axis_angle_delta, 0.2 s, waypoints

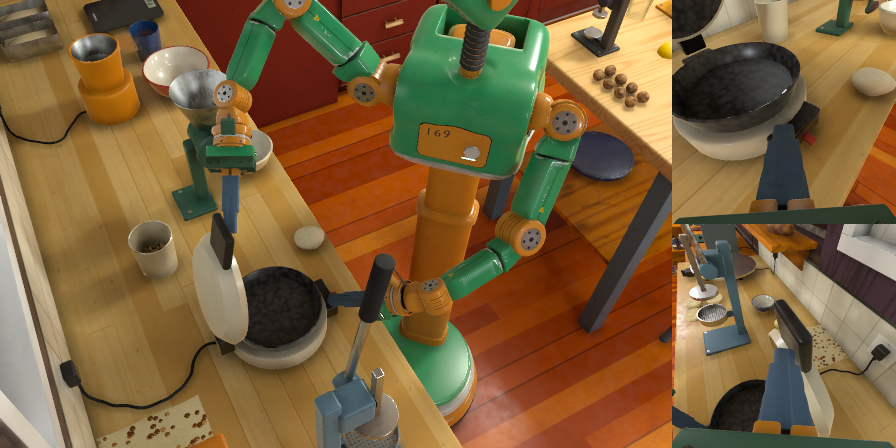R 430 -322 328, 82 27 -50, 30 -95 -2, 0. L 348 -162 53, -2 -87 -50, -100 3 -1, 0. Camera 1051 66 1202, -60 -19 -77, -31 95 0

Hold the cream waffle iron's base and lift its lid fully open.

right position: 5.7 -4.6 0.9; rotation: -0.01 -0.09 -1.00 6.7
left position: 0.0 0.2 -1.0; rotation: 0.95 0.08 -0.30 1.6; gripper: 0.0
